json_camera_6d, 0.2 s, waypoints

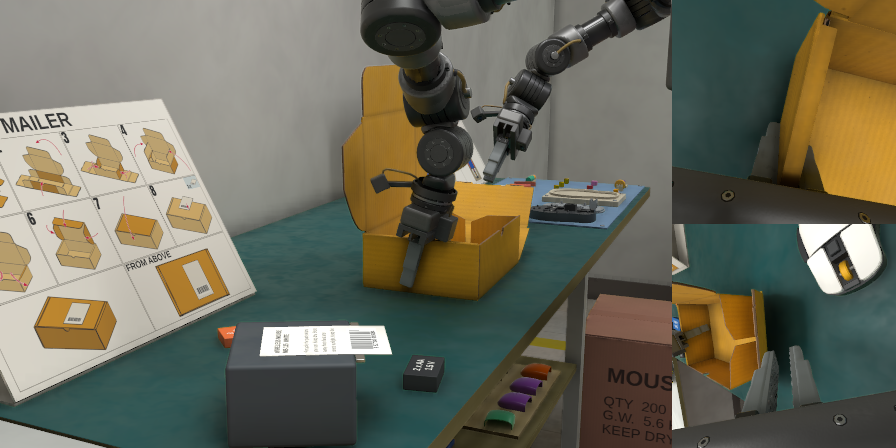R 308 -102 1704, -45 83 -33, 18 44 88, 14. L 116 83 1335, -23 93 30, 43 -18 88, 10. Base. Camera 379, -1 -98 -20
{"right": {"position": [0.308, -0.102, 1.704], "rotation": [-0.876, -0.333, 0.349, 0.183, 0.441, 0.879], "gripper": 0.014}, "left": {"position": [0.116, 0.083, 1.335], "rotation": [-0.875, -0.330, 0.355, 0.428, -0.185, 0.885], "gripper": 0.010}, "base": [0.000, 0.000, 0.000]}

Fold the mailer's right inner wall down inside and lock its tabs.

{"right": {"position": [0.310, -0.066, 1.714], "rotation": [-0.874, -0.338, 0.350, 0.137, 0.520, 0.843], "gripper": 0.014}, "left": {"position": [0.115, 0.085, 1.336], "rotation": [-0.875, -0.336, 0.349, 0.424, -0.182, 0.887], "gripper": 0.008}, "base": [0.000, 0.000, 0.000]}
